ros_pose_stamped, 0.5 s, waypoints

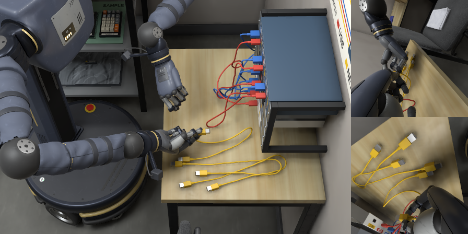R 569 -92 95, 60 79 9, -3 14 -99, 0, tips 16 37 123, 16 59 125, 7 45 62, -10 42 56, -22 42 51. L 468 -4 80, 46 20 -87, -39 92 0, 15, tips 17 -25 106, 17 -68 108, 6 -43 74, -10 -40 66, -21 -39 59. Camera 886 -827 1394, -26 49 -84, 90 43 -3
right_pose: {position: {x: 0.5686, y: -0.0919, z: 0.0948}, orientation: {x: -0.627, y: 0.249, z: -0.197, w: 0.711}}
right_gripper: {position: 0.0000}
right_thumb: {thumb_x: 0.0156, thumb_y: 0.0373, thumb_z: 0.1234}
right_index: {index_x: 0.0158, index_y: 0.0588, index_z: 0.1247}
right_middle: {middle_x: 0.0068, middle_y: 0.0454, middle_z: 0.0625}
right_ring: {ring_x: -0.0099, ring_y: 0.0422, ring_z: 0.0562}
right_little: {little_x: -0.0217, little_y: 0.0416, little_z: 0.0510}
left_pose: {position: {x: 0.4679, y: -0.0041, z: 0.0797}, orientation: {x: -0.194, y: 0.947, z: 0.052, w: 0.252}}
left_gripper: {position: 0.0154}
left_thumb: {thumb_x: 0.0173, thumb_y: -0.0255, thumb_z: 0.1062}
left_index: {index_x: 0.0173, index_y: -0.0682, index_z: 0.1075}
left_middle: {middle_x: 0.0060, middle_y: -0.0434, middle_z: 0.0740}
left_ring: {ring_x: -0.0098, ring_y: -0.0398, ring_z: 0.0659}
left_little: {little_x: -0.0215, little_y: -0.0395, little_z: 0.0592}

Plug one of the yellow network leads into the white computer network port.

right_pose: {position: {x: 0.6261, y: -0.0281, z: 0.0944}, orientation: {x: -0.620, y: 0.281, z: -0.207, w: 0.703}}
right_thumb: {thumb_x: 0.0191, thumb_y: 0.0681, thumb_z: 0.1078}
right_index: {index_x: 0.0226, index_y: 0.0271, index_z: 0.1079}
right_middle: {middle_x: 0.0068, middle_y: 0.0454, middle_z: 0.0624}
right_ring: {ring_x: -0.0101, ring_y: 0.0423, ring_z: 0.0559}
right_little: {little_x: -0.0213, little_y: 0.0416, little_z: 0.0509}
left_pose: {position: {x: 0.4678, y: -0.0045, z: 0.0799}, orientation: {x: -0.194, y: 0.947, z: 0.052, w: 0.252}}
left_gripper: {position: 0.0158}
left_thumb: {thumb_x: 0.0169, thumb_y: -0.0252, thumb_z: 0.1061}
left_index: {index_x: 0.0178, index_y: -0.0684, index_z: 0.1076}
left_middle: {middle_x: 0.0063, middle_y: -0.0435, middle_z: 0.0741}
left_ring: {ring_x: -0.0098, ring_y: -0.0403, ring_z: 0.0661}
left_little: {little_x: -0.0213, little_y: -0.0395, little_z: 0.0589}
